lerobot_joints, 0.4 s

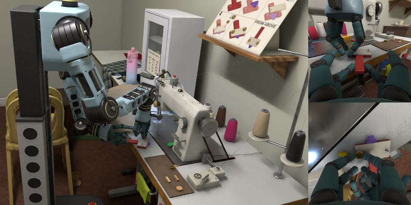R joints 21 11 -54 89 26 -93 169, 364 -26 30, -5 3 -100, -44 -90 0, 14, tips 19 -15 131, 19 15 131, -19 11 130, -19 -12 130. L joints -13 6 -64 65 -121 -58 -140, 302 -43 24, 95 -29 -8, -30 -96 0, 112, tips 19 70 129, 19 -59 132, -19 -18 131, -19 18 131. Torso joints 788. Base. Camera 178 -1288 738, 17 90 -39, 99 -15 8
{"right_j1.pos": 20.6, "right_j2.pos": 11.5, "right_j3.pos": -54.5, "right_j4.pos": 89.3, "right_j5.pos": 26.5, "right_j6.pos": -92.8, "right_j7.pos": 169.0, "right_grip.pos": 12, "right_thumb_x.pos": 18.6, "right_thumb_y.pos": -15.4, "right_thumb_z.pos": 131.0, "right_index_x.pos": 18.6, "right_index_y.pos": 14.7, "right_index_z.pos": 131.0, "right_middle_x.pos": -18.6, "right_middle_y.pos": 10.6, "right_middle_z.pos": 129.9, "right_ring_x.pos": -18.6, "right_ring_y.pos": -11.8, "right_ring_z.pos": 130.2, "left_j1.pos": -13.3, "left_j2.pos": 6.1, "left_j3.pos": -63.7, "left_j4.pos": 64.9, "left_j5.pos": -121.1, "left_j6.pos": -57.7, "left_j7.pos": -140.0, "left_grip.pos": 100, "left_thumb_x.pos": 18.6, "left_thumb_y.pos": 70.4, "left_thumb_z.pos": 129.1, "left_index_x.pos": 18.6, "left_index_y.pos": -59.0, "left_index_z.pos": 131.9, "left_middle_x.pos": -18.6, "left_middle_y.pos": -17.6, "left_middle_z.pos": 130.6, "left_ring_x.pos": -18.6, "left_ring_y.pos": 17.5, "left_ring_z.pos": 130.7, "t1.pos": 787.6, "forward.pos": 0.0, "left.pos": 0.0, "turn_left.pos": 0.0}

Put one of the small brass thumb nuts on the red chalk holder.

{"right_j1.pos": 20.4, "right_j2.pos": 11.5, "right_j3.pos": -54.7, "right_j4.pos": 89.3, "right_j5.pos": 26.2, "right_j6.pos": -92.6, "right_j7.pos": 169.0, "right_grip.pos": 13, "right_thumb_x.pos": 18.5, "right_thumb_y.pos": -17.0, "right_thumb_z.pos": 131.0, "right_index_x.pos": 18.6, "right_index_y.pos": 15.3, "right_index_z.pos": 131.4, "right_middle_x.pos": -18.6, "right_middle_y.pos": 11.1, "right_middle_z.pos": 129.3, "right_ring_x.pos": -18.6, "right_ring_y.pos": -12.9, "right_ring_z.pos": 129.6, "left_j1.pos": -13.3, "left_j2.pos": 6.1, "left_j3.pos": -63.7, "left_j4.pos": 65.0, "left_j5.pos": -121.1, "left_j6.pos": -57.7, "left_j7.pos": -140.0, "left_grip.pos": 100, "left_thumb_x.pos": 18.6, "left_thumb_y.pos": 69.9, "left_thumb_z.pos": 129.2, "left_index_x.pos": 18.6, "left_index_y.pos": -58.0, "left_index_z.pos": 131.9, "left_middle_x.pos": -18.6, "left_middle_y.pos": -4.3, "left_middle_z.pos": 125.8, "left_ring_x.pos": -18.6, "left_ring_y.pos": 4.2, "left_ring_z.pos": 125.9, "t1.pos": 787.5, "forward.pos": -0.1, "left.pos": -0.1, "turn_left.pos": 0.0}
